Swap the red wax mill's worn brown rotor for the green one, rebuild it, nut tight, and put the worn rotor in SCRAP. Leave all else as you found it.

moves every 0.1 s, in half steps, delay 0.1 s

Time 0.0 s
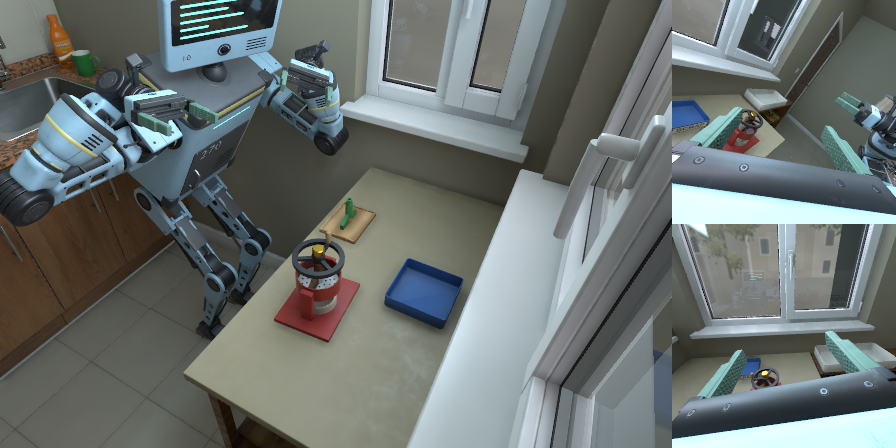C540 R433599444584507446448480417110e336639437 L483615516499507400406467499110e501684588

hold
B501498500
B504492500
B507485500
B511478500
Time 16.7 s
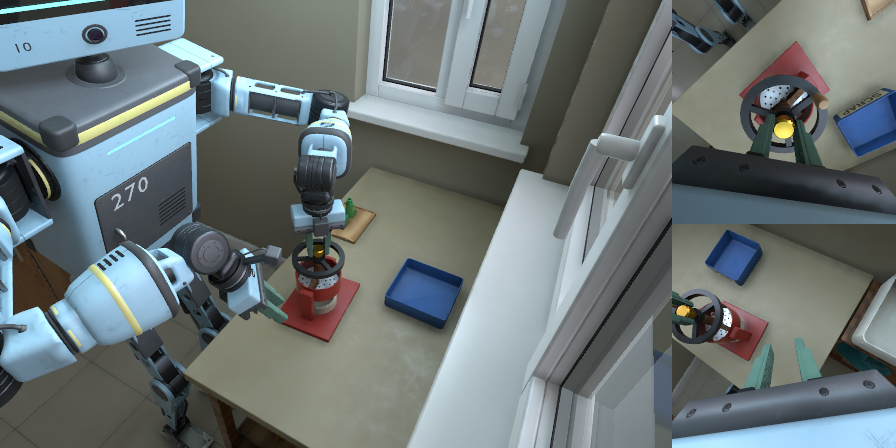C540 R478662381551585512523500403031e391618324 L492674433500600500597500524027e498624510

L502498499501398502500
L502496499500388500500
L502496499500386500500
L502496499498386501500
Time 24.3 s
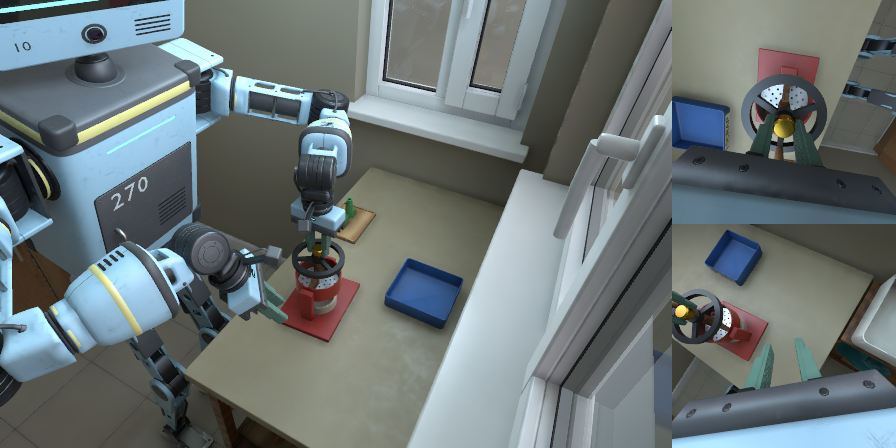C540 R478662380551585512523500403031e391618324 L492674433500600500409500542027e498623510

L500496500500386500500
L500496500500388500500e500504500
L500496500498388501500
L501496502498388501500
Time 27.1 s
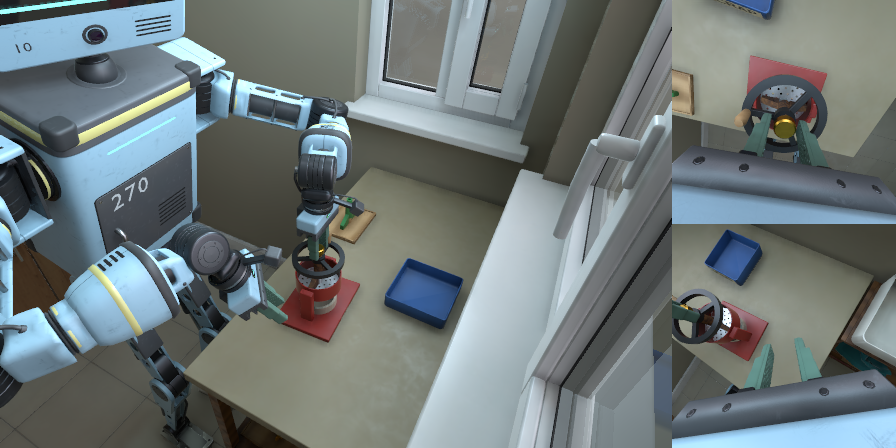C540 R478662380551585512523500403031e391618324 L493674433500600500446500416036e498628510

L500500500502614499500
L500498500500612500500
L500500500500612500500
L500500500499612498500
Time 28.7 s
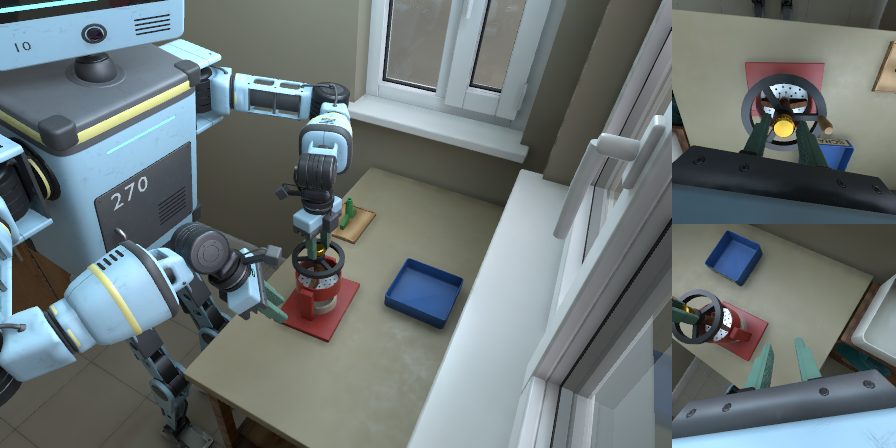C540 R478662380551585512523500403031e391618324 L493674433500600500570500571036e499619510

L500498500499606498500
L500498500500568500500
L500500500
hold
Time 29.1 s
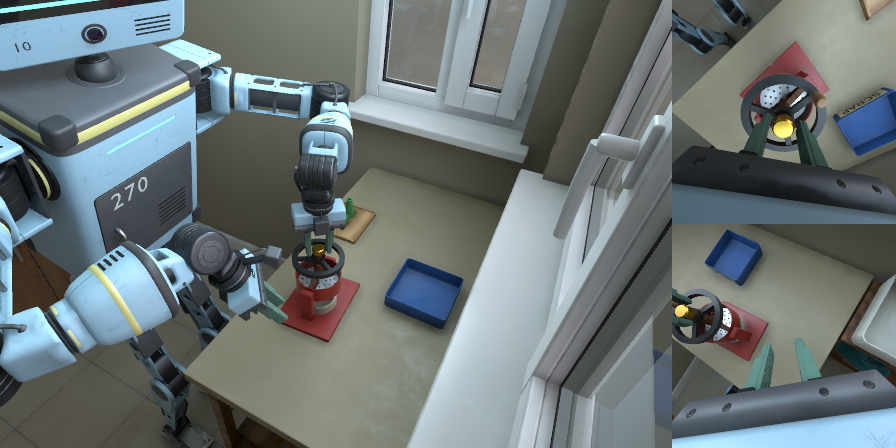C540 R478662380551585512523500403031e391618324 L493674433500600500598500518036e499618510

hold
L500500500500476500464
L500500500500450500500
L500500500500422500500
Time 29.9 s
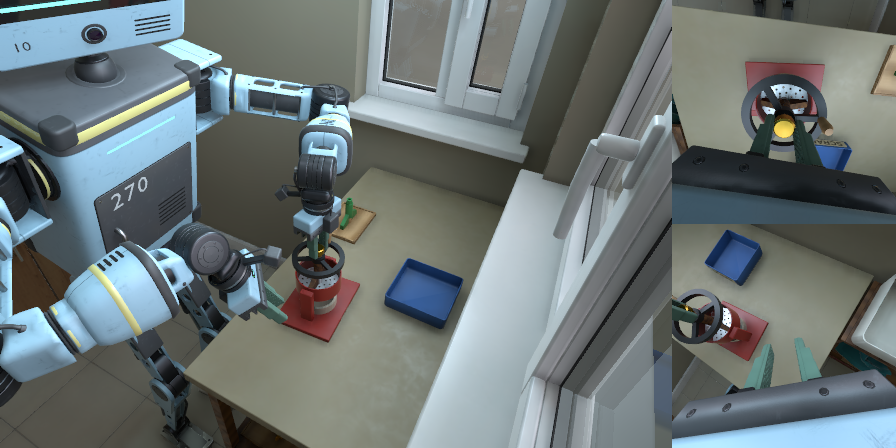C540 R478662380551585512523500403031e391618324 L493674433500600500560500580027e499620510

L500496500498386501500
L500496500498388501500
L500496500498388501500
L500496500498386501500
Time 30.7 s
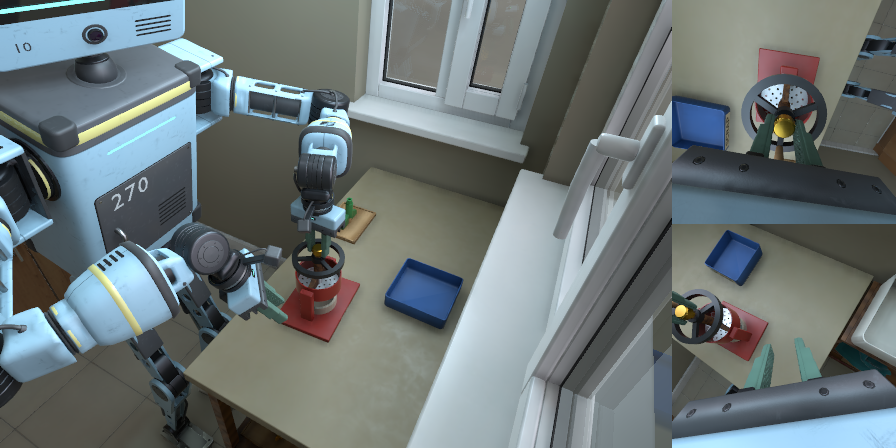C540 R478662380551585512523500403031e391618324 L493673433500600500414500551027e499623510

L500496500498386501500
L500496500498388501500e500502500
L500496500498386501500
L500496500501388502500
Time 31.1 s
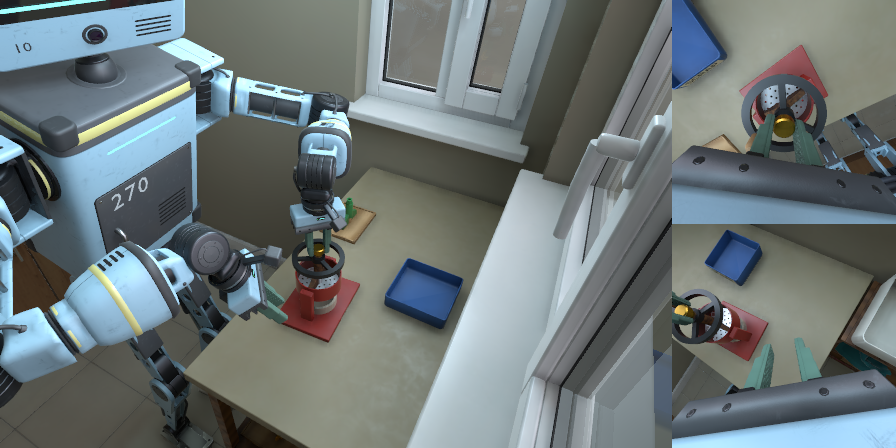C540 R478662380551585512523500403031e391618324 L492673433500600500408500461027e498625510

L500496500499388503500
L500496500498388501500
L500496500500386500500
L501496502500386500500
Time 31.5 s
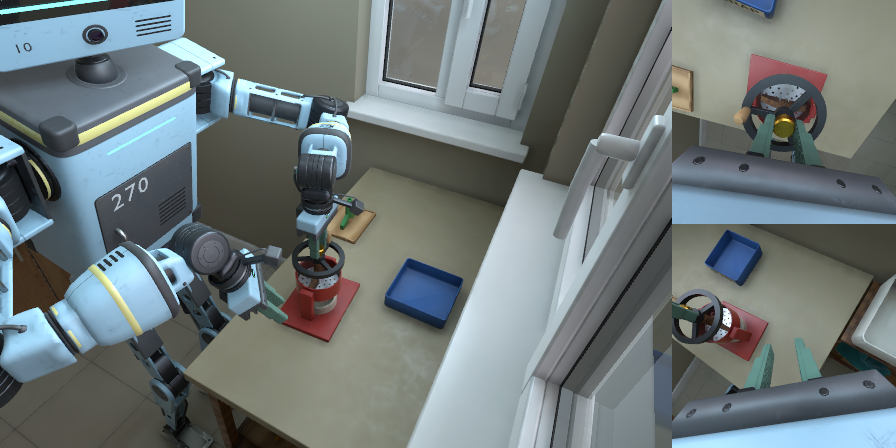C540 R478662380551585512523500403031e391618324 L492673433500600500468500405027e498627510

L501496502498388501500
L501496502500388500500
L501496502500388500500
L501496502498386501500
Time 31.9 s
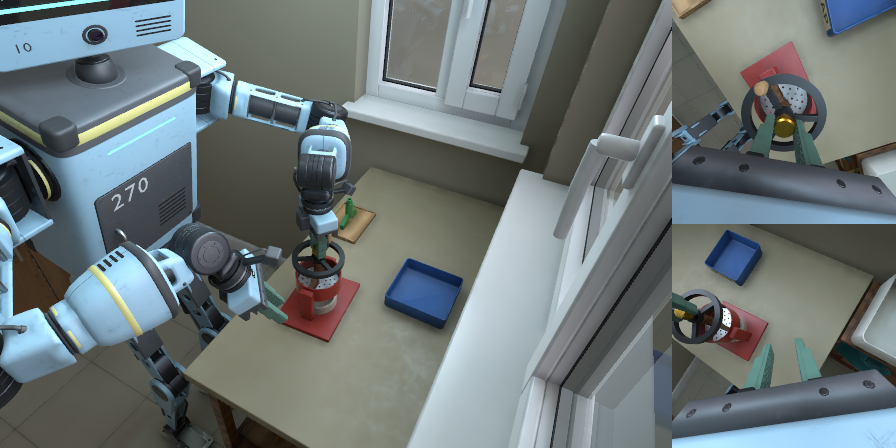C540 R478662380551585512523500403031e391618324 L492673433500600500548500413027e497630509

L501496502500394500500
L501496502500434500500
L501496502500476500500
hold
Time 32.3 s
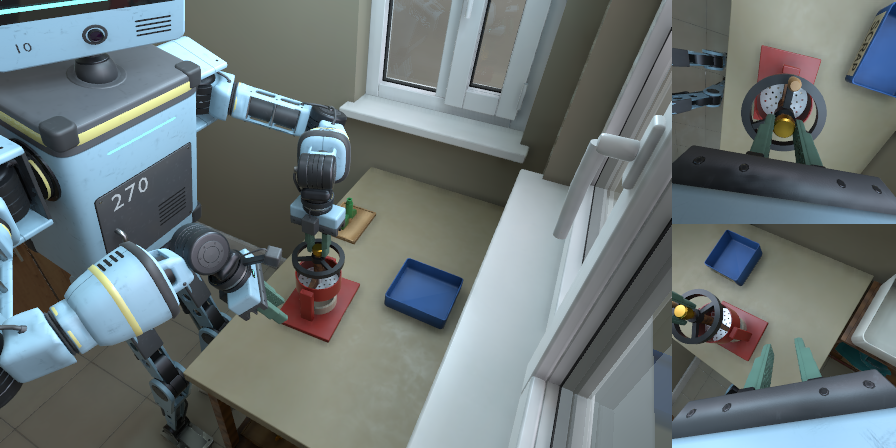C540 R478662380551585512523500403031e391618324 L493673433500600500590500456027e496633509

hold
L501496502500524500510e503488501
L501496502500550500500
L501498502500580500500
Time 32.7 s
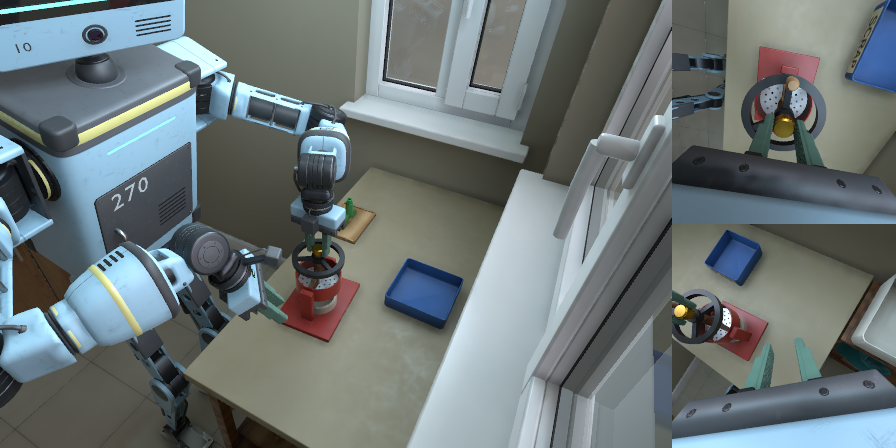C540 R478662380551585512523500403031e391618324 L493673433500600500585500447036e496632509

L498504501502602499500
L500502500502612499500
L500502500500612500500
L500504500500612500500
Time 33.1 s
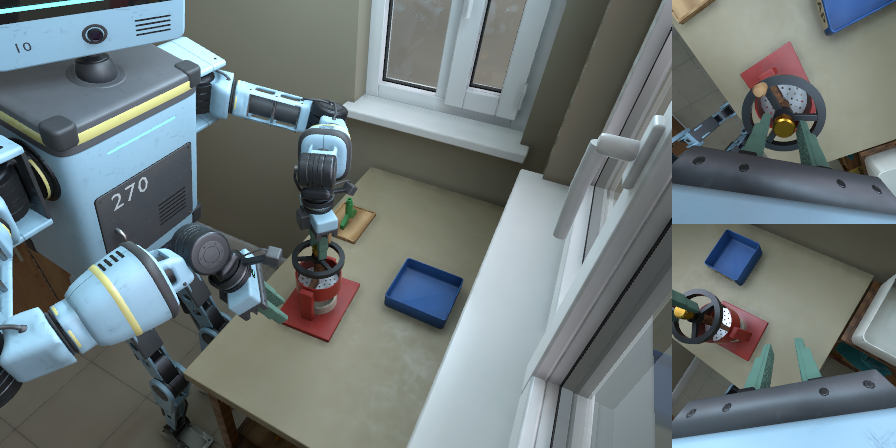C540 R478662380551585512523500403031e391618324 L493673433500600500526500404037e497629509

L500502500499614498500
L500500500499614498500
L500500500500612500500
L500500500500614500500
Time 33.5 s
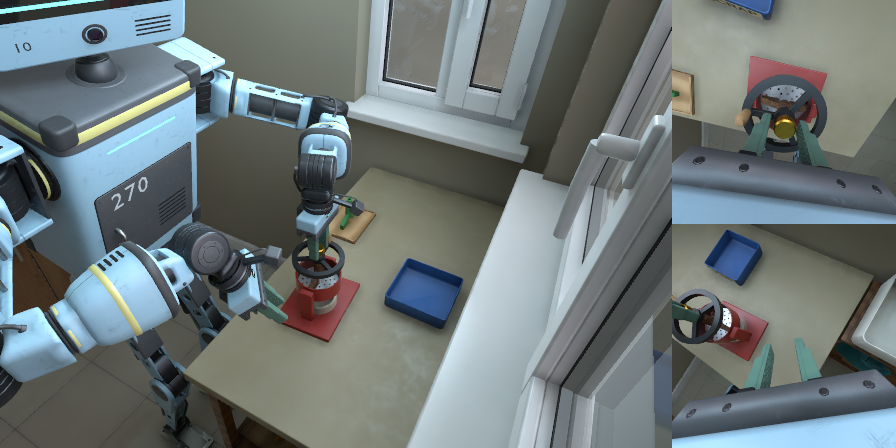C540 R478662380551585512523500403031e391618324 L493674433500600500446500416037e498627510

L500498500500614500500
L500498500499614498500e504482500
L499500498499612498500
L500500500502612499500
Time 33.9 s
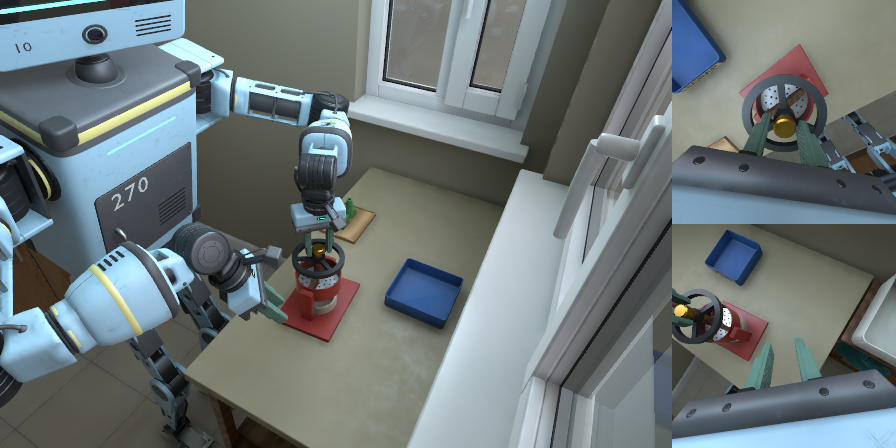C540 R478662380551585512523500403031e391618324 L493673433500600500401500484037e498624510

L500498500500612500500
L500500500500612500500
L500500500499614498500
L500500500499614498500
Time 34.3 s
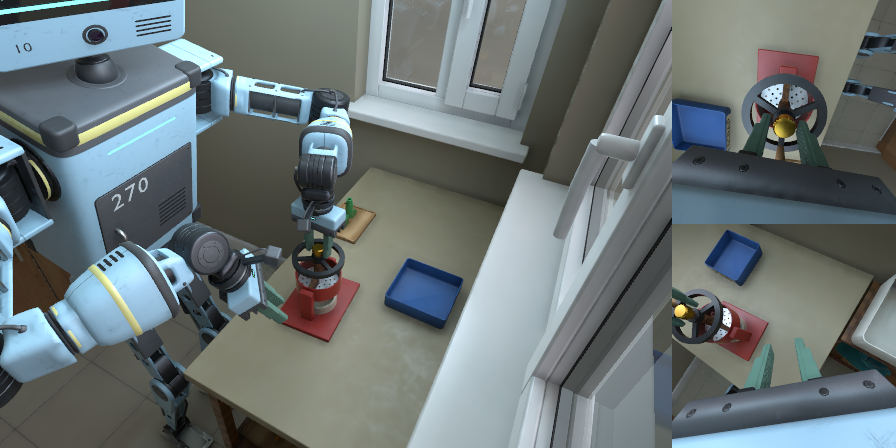C540 R478662380551585512523500403031e391618324 L493674433500600500422500563037e499622510

L500500500500612500500
L500500500502612499500
L500498500502612499500
L500498500500614500500
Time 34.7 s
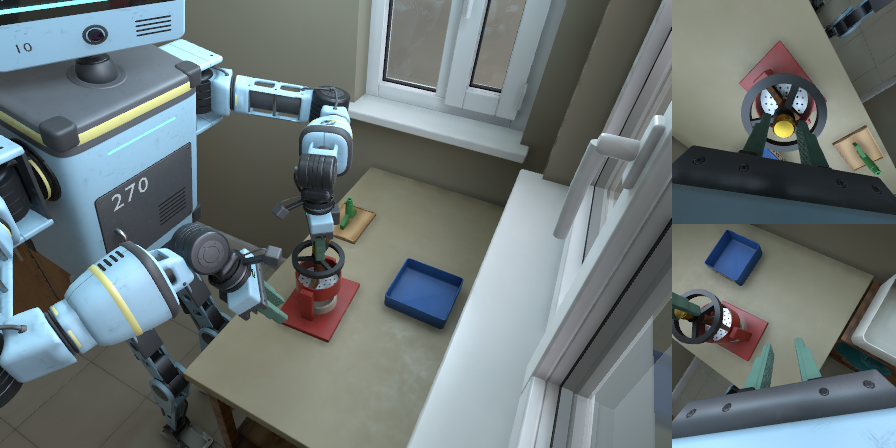C540 R478662380551585512523500403031e391619324 L493674433500600500494500600037e499621510

L500500500500614500500e501486502
L500500500499612498500
L500500500499612498500
L500502500500612500500
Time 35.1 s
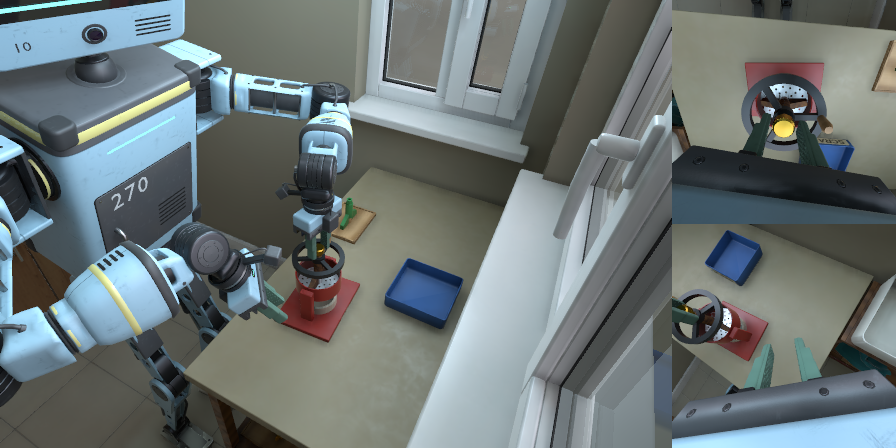C540 R478662380551585512523500403031e391618324 L493673433500600500570500571037e499618510

L500500500502606499500
L500498500502566499500
L500500500500524500500
hold
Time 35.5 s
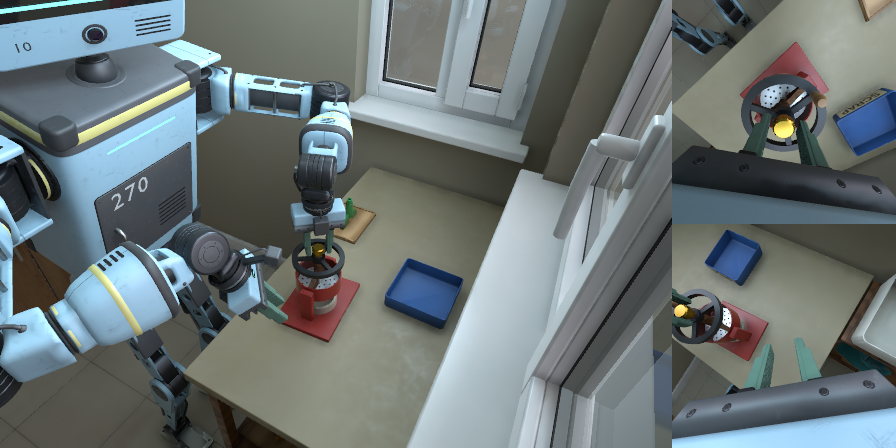C540 R478662380551585512523500403031e391618324 L493673433500600500598500518037e499618510

hold
L500498500500476500463
L500498500500450500500
L500500500500422500500
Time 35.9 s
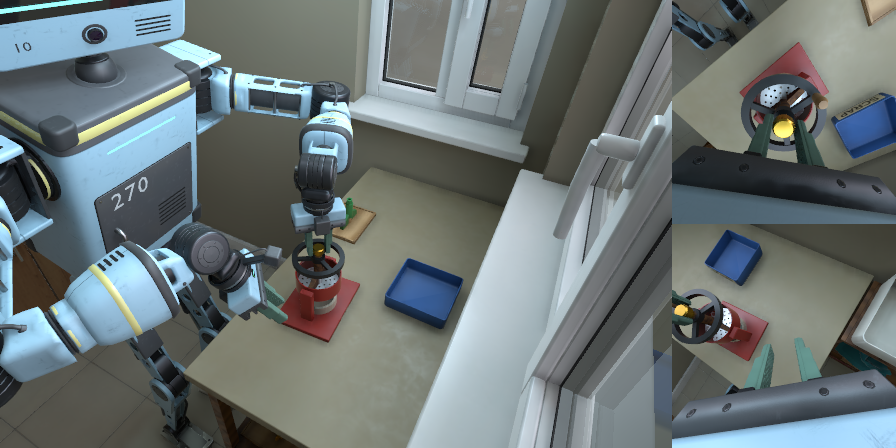C540 R478662380551585512523500403031e391618324 L493673433500600500597500524030e499618510

L502498499500400500500
L500498500500388500500
L500498500500386500500e500500500
L500496500500386500500
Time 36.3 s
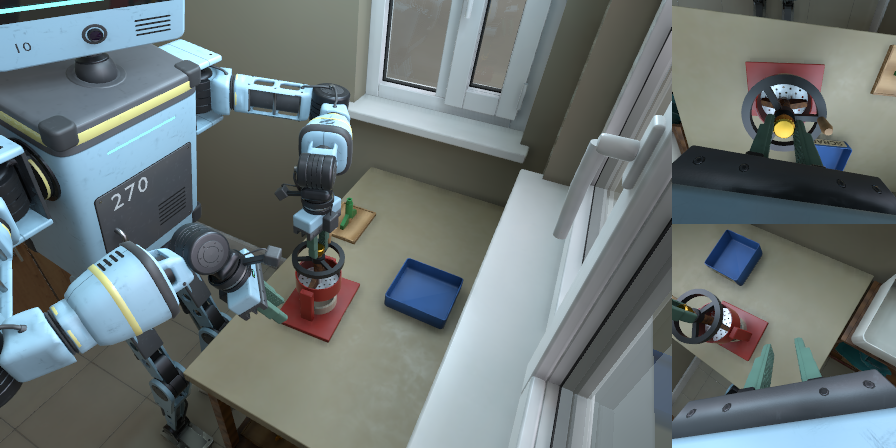C540 R478662380551585512523500403031e391618324 L492673433500600500551500586027e499619510

L500496500498386501500
L500496500498388501500
L500496500499388503500
L500496500498388501500
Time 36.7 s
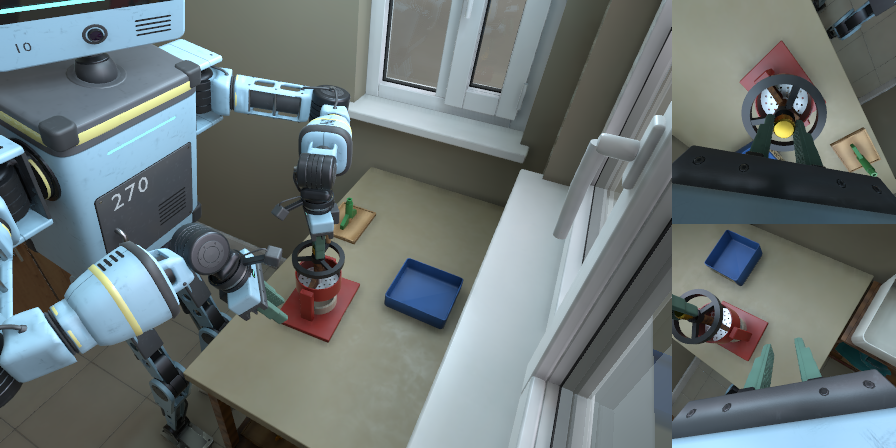C540 R478662380551585512523500403031e391618324 L492673433500600500471500596027e499620510

L500496500500386500500
L501496502500386500500
L501496502500388500500
L501496502500388500500e500500500
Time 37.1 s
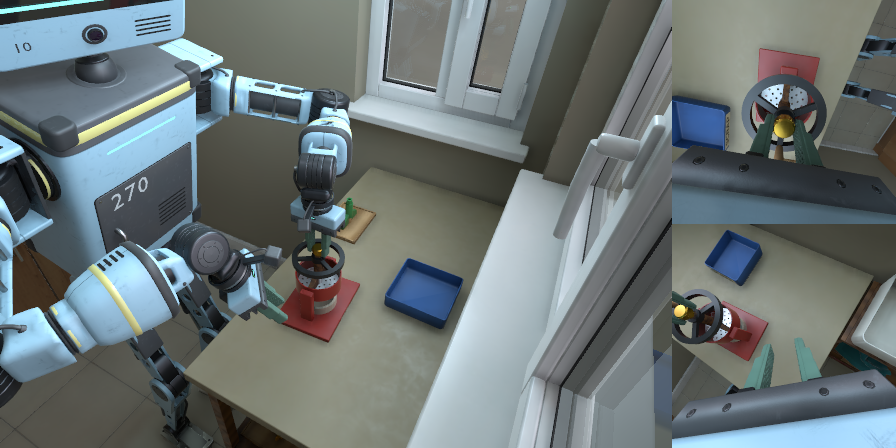C540 R478662380551585512523500403031e391618324 L492673433500600500409500542027e499623510

L500496500498388501500
L500496500498386501500
L501496502501386502500
L501496502501388502500
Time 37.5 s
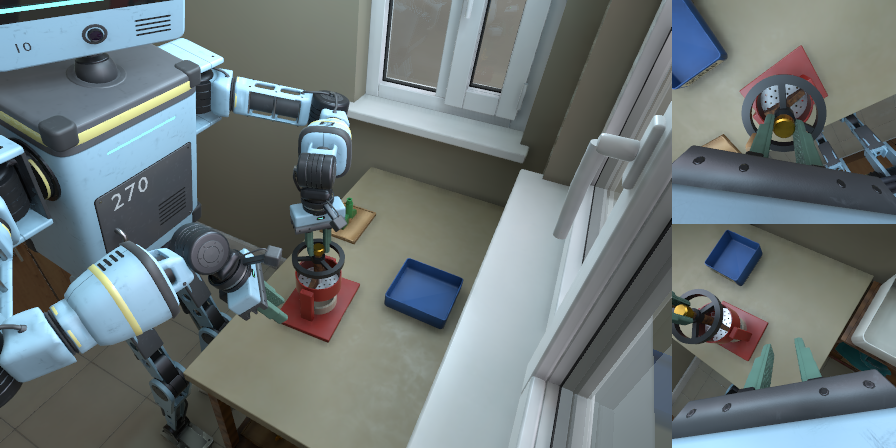C540 R478662380551585512523500403031e391618324 L493673433500600500408500460027e498624510

L501496502500388500500
L500496500498386501500
L500496500498388501500
L500496500500388500500
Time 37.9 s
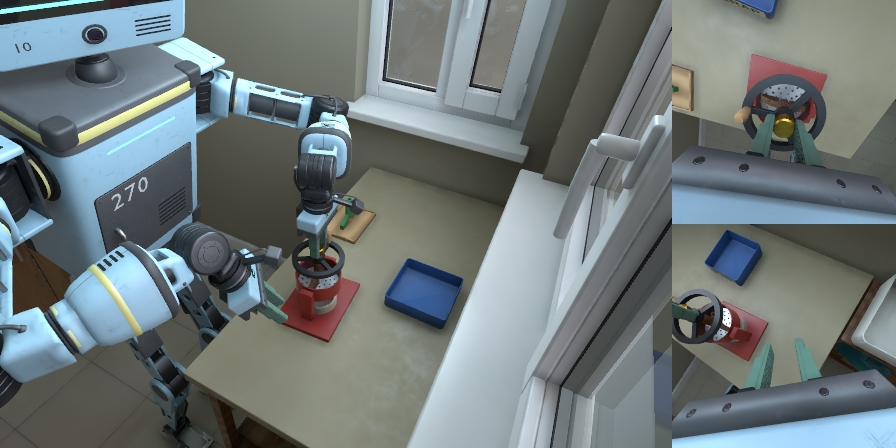C540 R478662380551585512523500403031e391618324 L493673433500600500468500405027e498627510

L501496502500388500500
L501496502498386501500e498506501
L501496502498386501500
L500496500498388501500
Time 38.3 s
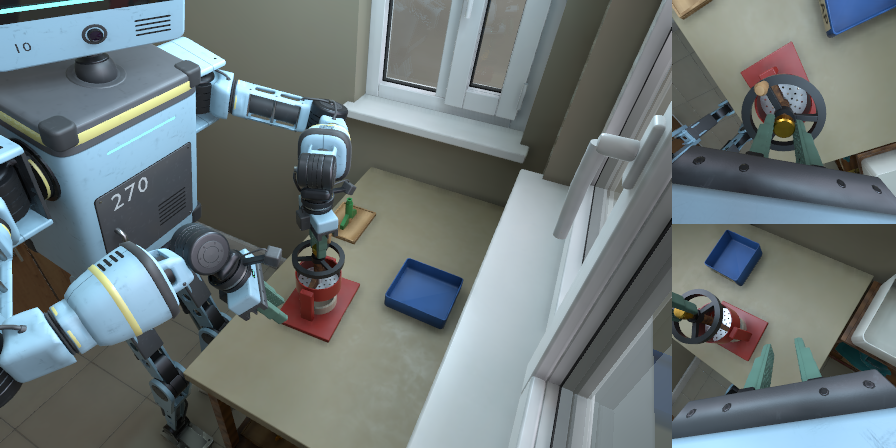C540 R478662380551585512523500403031e391618324 L493673433500600500549500413027e497629509

L500496500500396500500
L500496500500432500500
hold
L501496502500496500500
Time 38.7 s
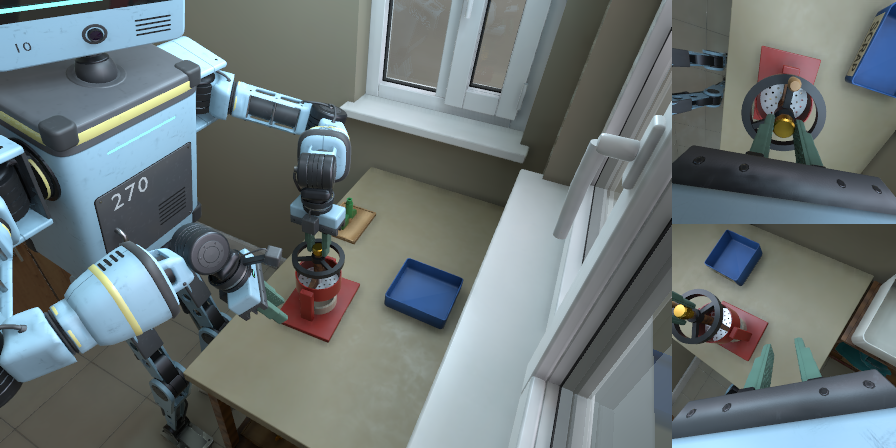C540 R478662380551585512523500403031e391618324 L493673433500600500589500455027e497631509

hold
L501496502500504500510
L500496500500524500509
L500500500500548500500
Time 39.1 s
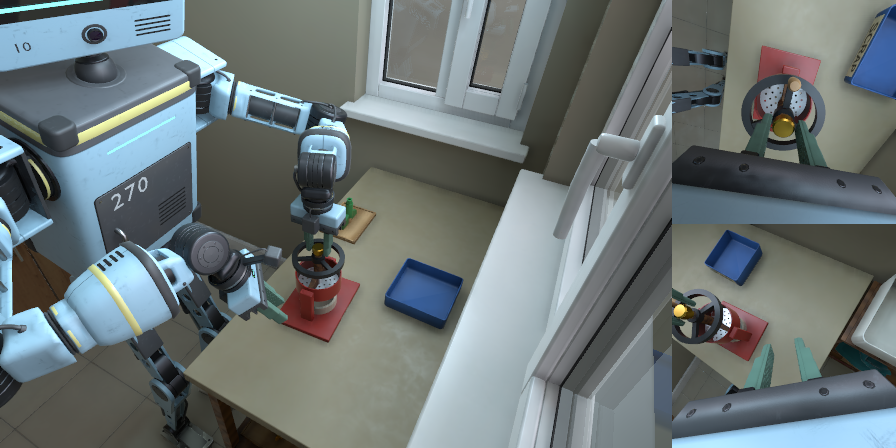C540 R478662380551585512523500403031e391618324 L493672433500600500589500454037e497631509

L500504500500576500500
L500502500500596500500
L498502501502604499500
L500502500500606500500
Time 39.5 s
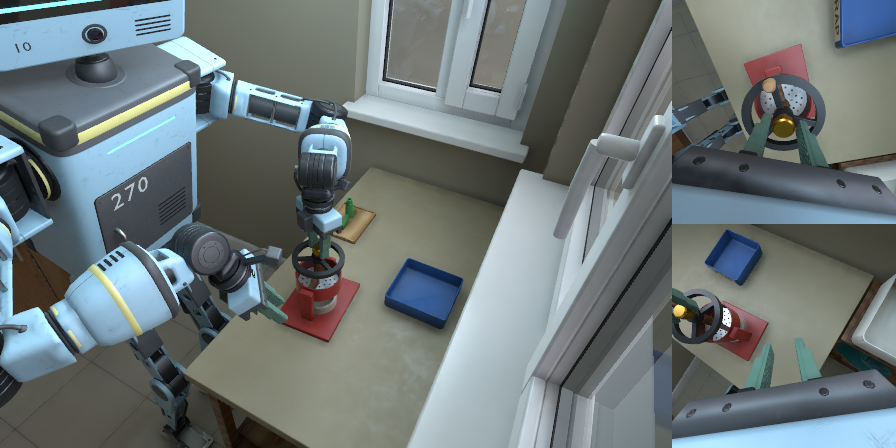C540 R478662380551585512523500403031e391618324 L493673433500600500548500412036e497630509

L500502500500608500500
L500500500499606498500
L500500500499606498500
L500500500500606500500e503482503
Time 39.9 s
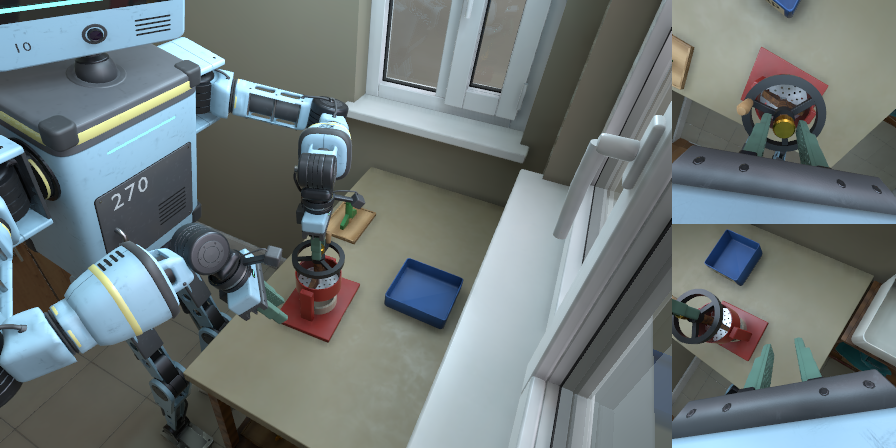C540 R478662380551585512523500403031e391618324 L493673433500600500471500404036e498627510

L500500500500606500500
L500498500499608498500
L500500500500608500500
L500500500502606499500
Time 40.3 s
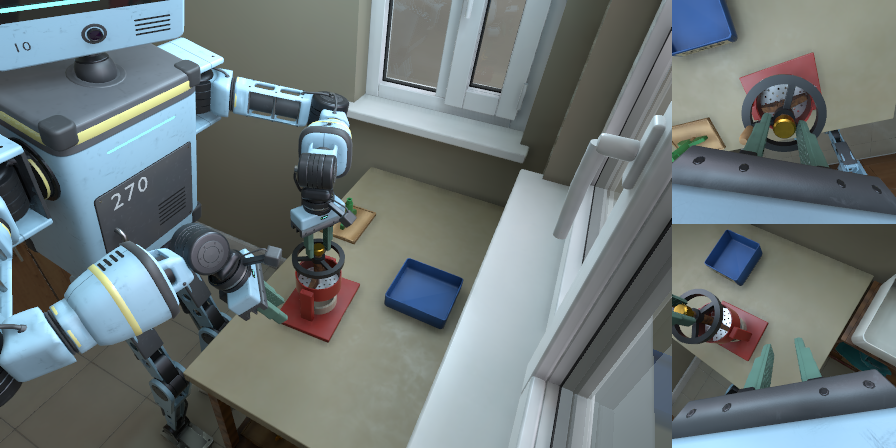C540 R478662380551585512523500403031e391618324 L493673433500600500411500454036e498624510

L500500500499606498500
L500498500499608498500
L500500500500606500500
L500500500500606500500
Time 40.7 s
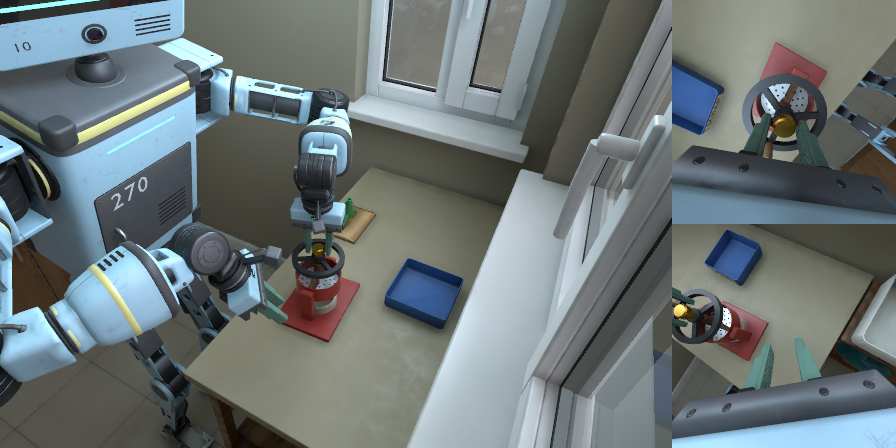C540 R478662380551585512523500403031e391618324 L493673433500600500402500521036e498623510

L500500500500606500500
L500498500500606500500
L500500500500606500500
L500500500499606498500
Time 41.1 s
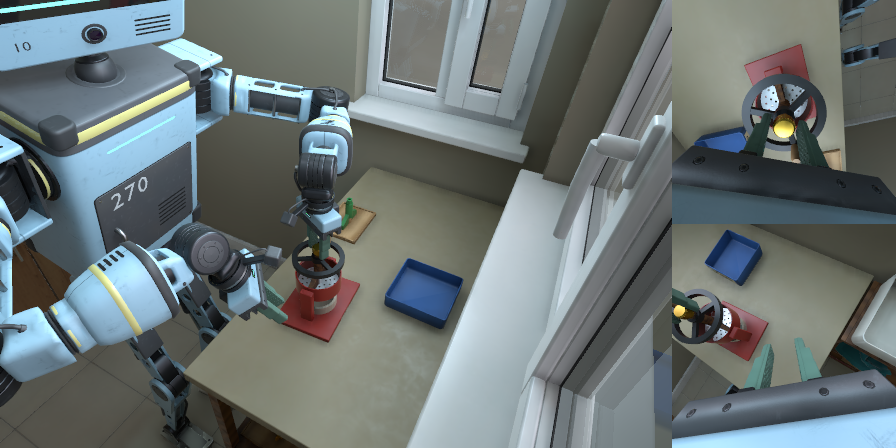C540 R478662380551585512523500403031e391618324 L493673433500600500455500589036e499621510

L500500500499606498500e502486499
L500500500501606497500
L502498499502608499500
L500500500500606500500
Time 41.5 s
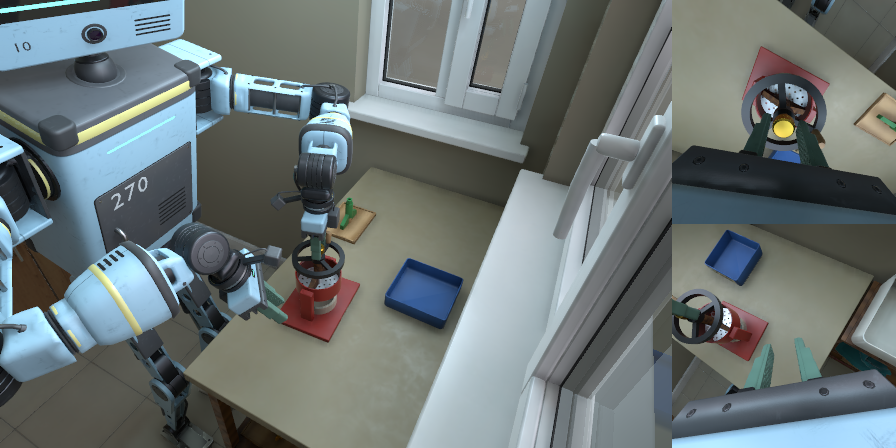C540 R478662380551585512523500403031e391618324 L493673433500600500531500595036e499619510

L500500500500606500500
L500500500500600500500
L500498500500564500500
L500500500
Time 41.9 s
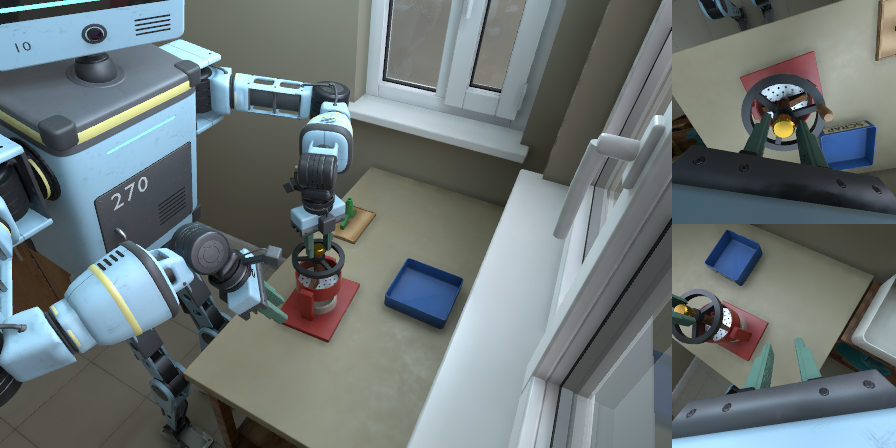C540 R478662380551585512523500403031e391618324 L493673433500600500587501549036e499618510

hold
hold
L500500500500476500464
L500500500500450500500
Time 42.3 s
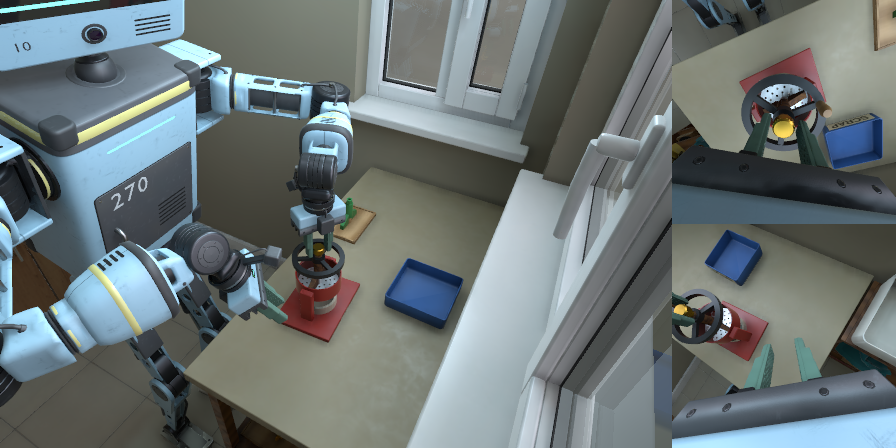C540 R478662380551585512523500403031e391618324 L493673433500600500588500548036e499618510

L500498500500424500500
L500496500500406500500
L500496500500396500500
L500494500500394500500e500498500
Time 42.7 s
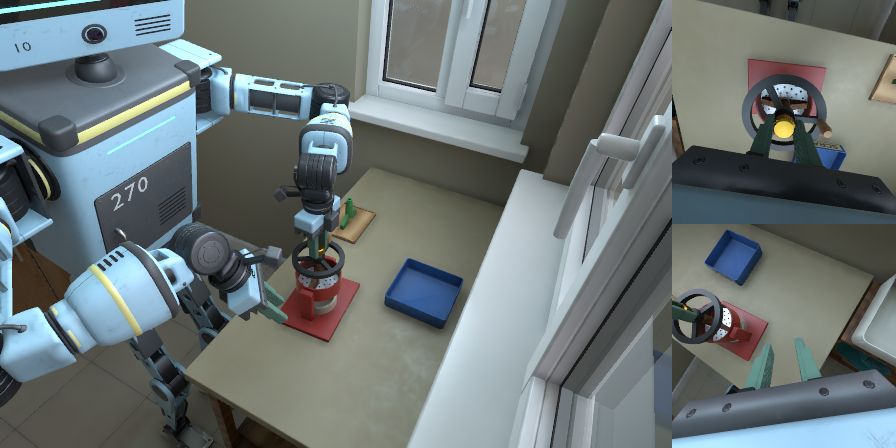C540 R478662380551585512523500403031e391618324 L492673433500600500546500589027e499619510

L500494500500394500500
L500492500500394500500
L500492500498394501500
L500492500498394501500
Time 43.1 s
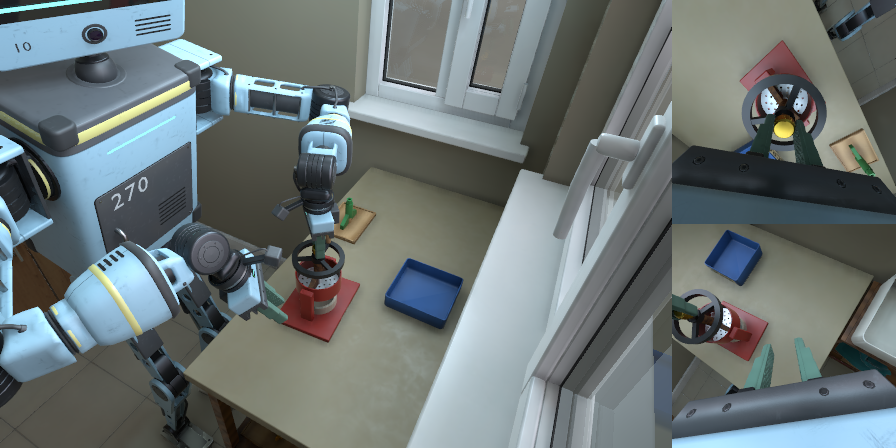C540 R478662380551585512523500403031e391618324 L493673433500600500470500595027e499620510

L500492500498394501500
L500492500498394501500
L500492500500394500500
L500492500500394500500e502498499
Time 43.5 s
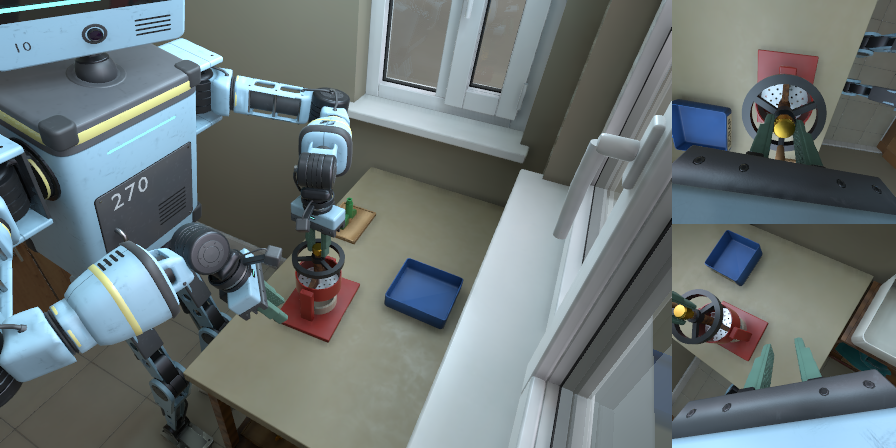C540 R478662380551585512523500403031e391618324 L493673433500600500416500554027e499622510

L500492500498394501500
L500492500498394501500
L501492502501394502500
L500492500501400502500
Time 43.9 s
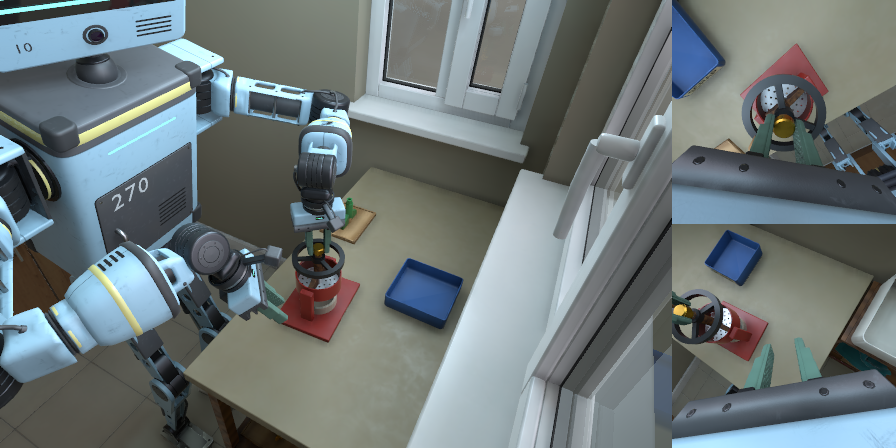C540 R478662380551585512523500403031e391618324 L493673433500600500405500470027e499623510

L500492500500438500500
L500492500500478500500
L500492500500496500500
hold
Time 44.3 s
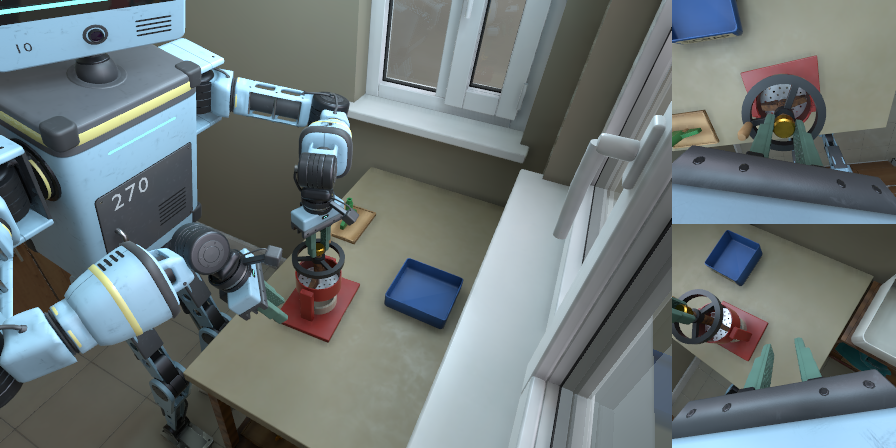C540 R478662380551585512523500403031e391618324 L493673433500600500423500437027e498625510

L501492502500492500500
L501492502500454500500
L501492502500414500500
L500494500500394500500
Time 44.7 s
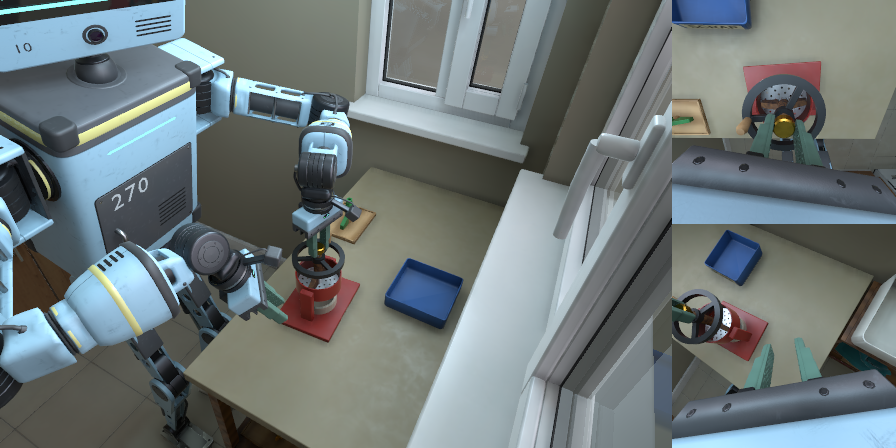C540 R478662380551585512523500403031e391618324 L493672433500600500439500421027e498625510

L498504501501390502500
L498504501501390502500
L500502500500390500500e497506499
L500500500500390500500
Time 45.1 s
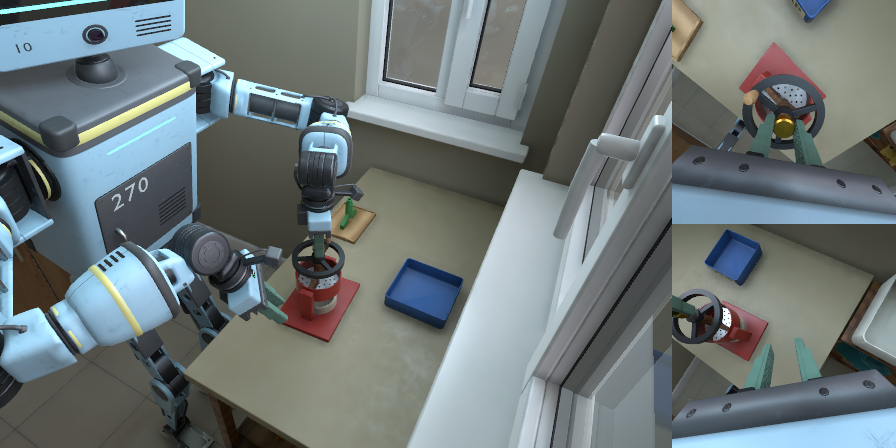C540 R478662380551585512523500403031e391619324 L493672433500600500516500401027e498627510

L498500501500390500500
L498502501501390502500
L500498500500396500500
L502498499500434500500
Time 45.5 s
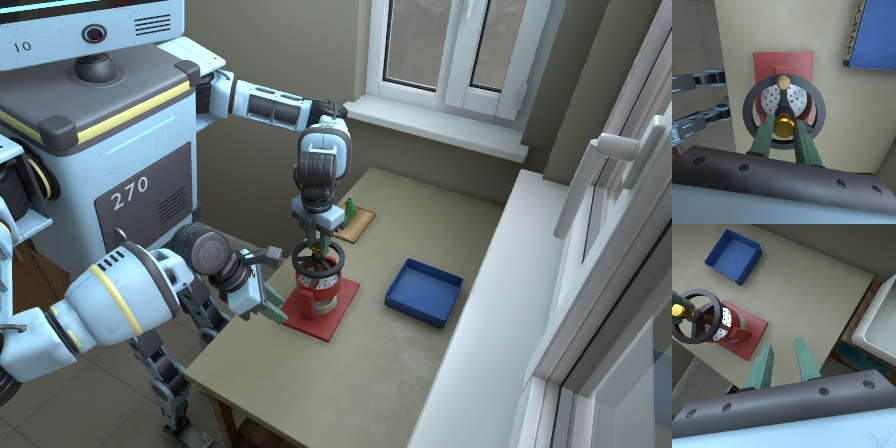C540 R478662380551585512523500403031e391618324 L493672433500600500583500444027e497629509

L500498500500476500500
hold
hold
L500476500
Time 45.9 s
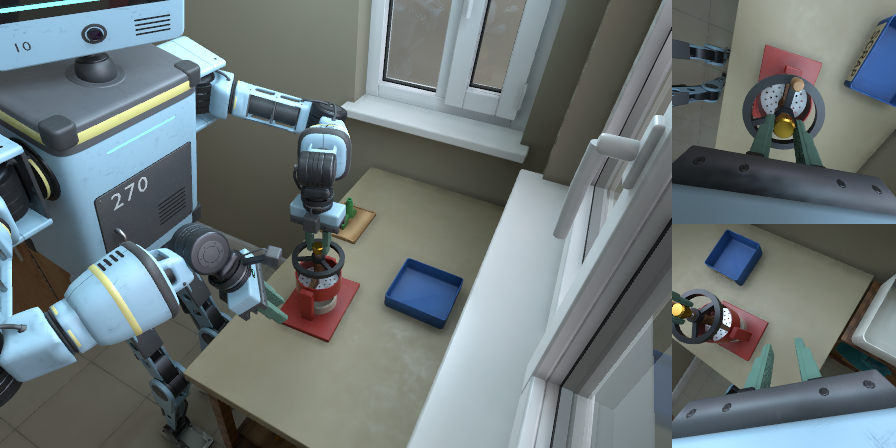C540 R478662380551585512523500403031e391618324 L493672433500600500592500461027e497630509

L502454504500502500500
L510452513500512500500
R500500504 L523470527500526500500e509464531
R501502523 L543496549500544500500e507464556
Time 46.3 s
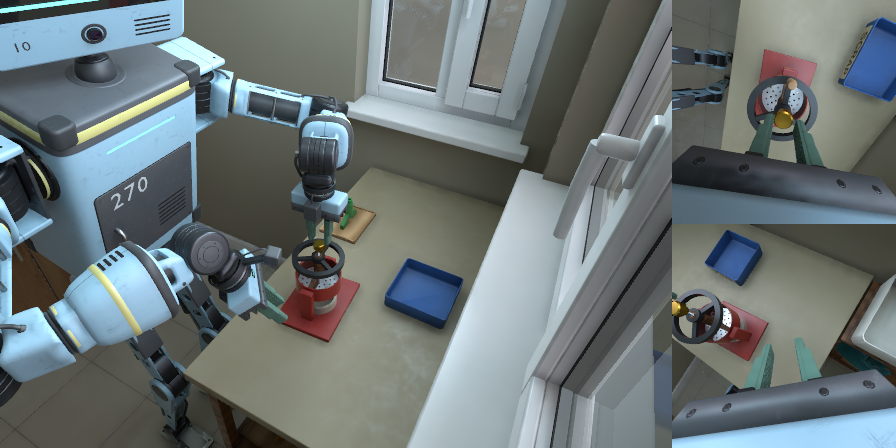C540 R478662380551585512523500403031e391618324 L494664435500600500590500455028e498627509

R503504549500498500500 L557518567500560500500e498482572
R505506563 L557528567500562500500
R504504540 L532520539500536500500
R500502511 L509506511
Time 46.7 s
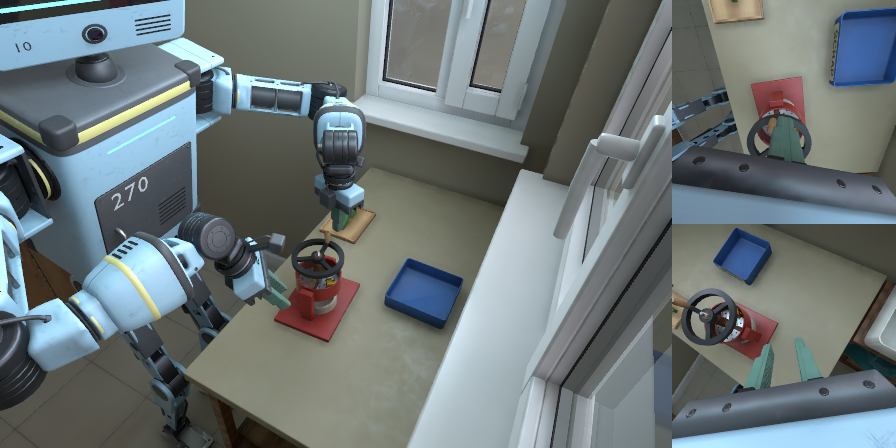C540 R479663391551585513524500403031e396619327 L505668448500600500566500424000e498622523

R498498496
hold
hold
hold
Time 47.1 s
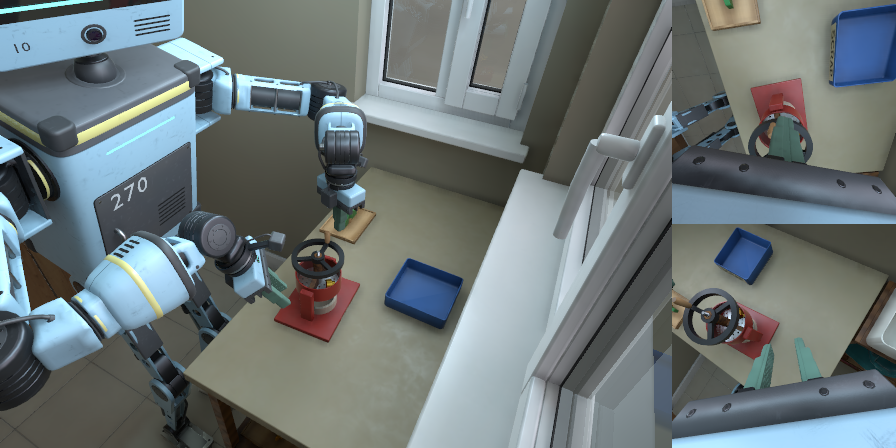C540 R479663390551585513524500403031e397620328 L505668448500600500564500424000e497623524

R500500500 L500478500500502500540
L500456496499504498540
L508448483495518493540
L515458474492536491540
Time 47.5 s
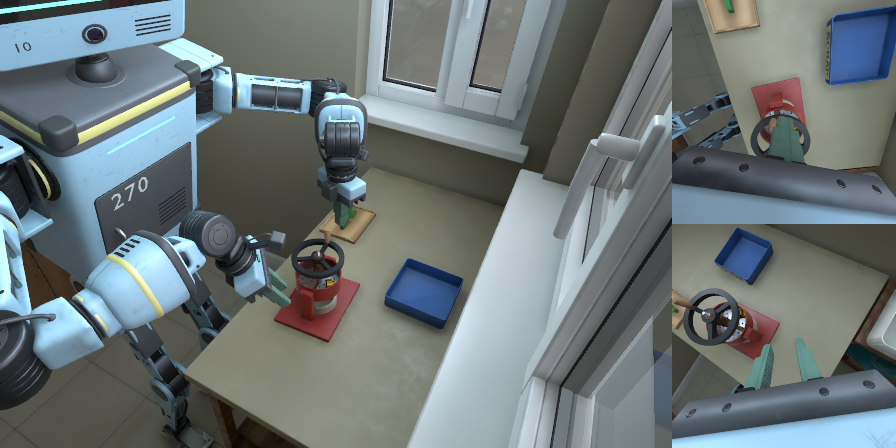C540 R479663391551585513524500403031e397620328 L505662447501600499562499422000e498621524

L523468462489552485540
L528480453489560481539
L529484451490564476500
L528484449491566473500
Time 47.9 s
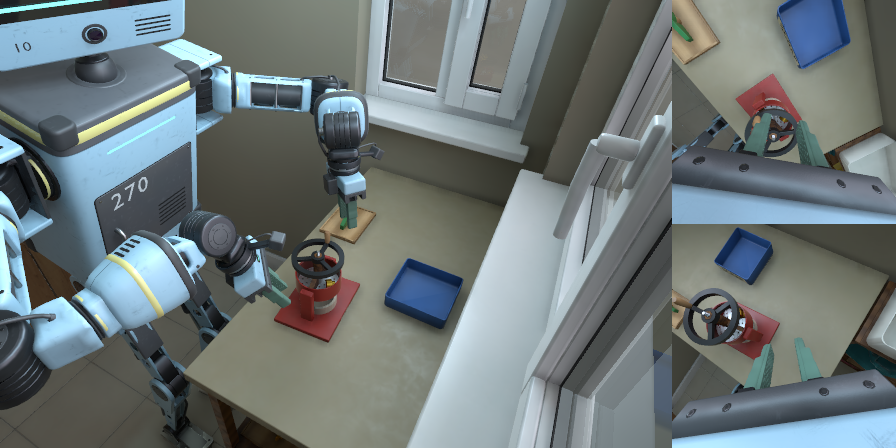C540 R479663391551585512524500403031e397620328 L510656438511599490527487405043e499618520

L528482449494566472500
L529484451496564469500
L529482451497562467500
L529482451500562465500
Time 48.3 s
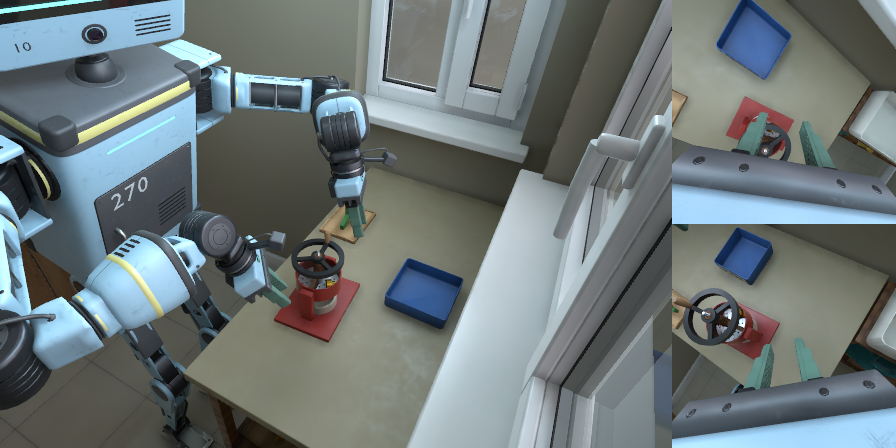C540 R479663391551585512524500403031e397620328 L516653427523595477476483405046e499616516

L527484451503558466500e502484484
L524486455503554466500
L520486465502542473500
R500500504 L514490477503528481500
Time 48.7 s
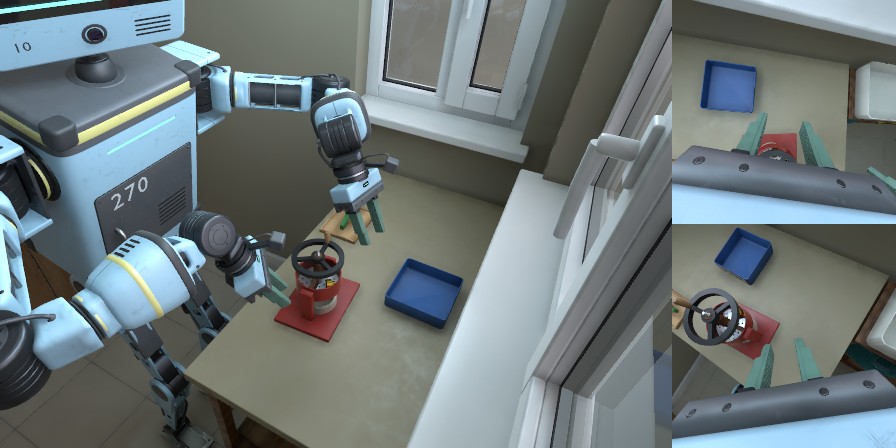C540 R479663390551585512524500403031e397620328 L522649417534588466436495423046e500613512

R501502523 L508496488502514488500
R503506549500498500500
R506508576500496500500
R507508593
